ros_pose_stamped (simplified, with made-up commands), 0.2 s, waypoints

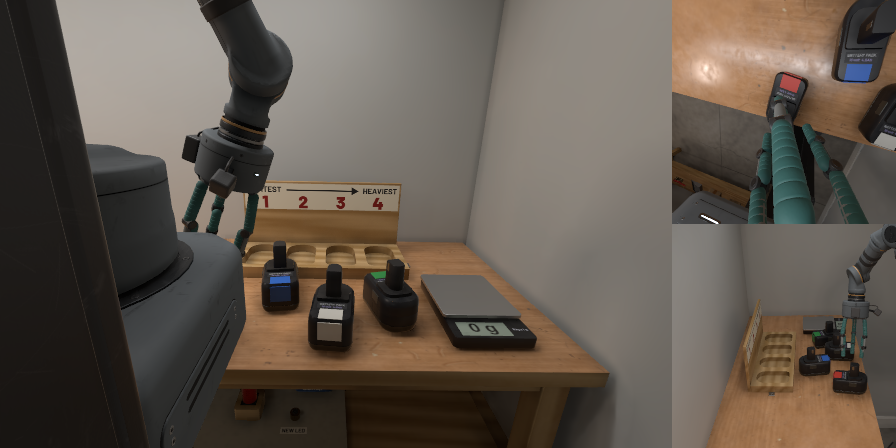R 334 18 156, 6 34 -94, 79 -59 -17, 63. Base. Camera -136 -176 363, 95 -2 -30, -2 -100 2
pose: {position: {x: 0.3336, y: 0.0184, z: 0.1561}, orientation: {x: -0.887, y: -0.428, z: -0.101, w: 0.143}}
gripper: {position: 0.0629}
base: {forward: 0.0000, left: 0.0000, turn_left: 0.000}

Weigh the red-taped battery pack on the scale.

pose: {position: {x: 0.3330, y: 0.0187, z: 0.1569}, orientation: {x: -0.888, y: -0.426, z: -0.101, w: 0.141}}
base: {forward: 0.0000, left: 0.0001, turn_left: 0.000}
